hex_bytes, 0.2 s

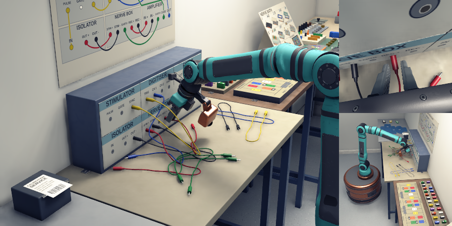R -4 694 1647, -42 87 26, 52 0 85, 22. Camera 760, -1 38 93, 100 2 0

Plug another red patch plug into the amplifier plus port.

8068027D18008007FFCC0
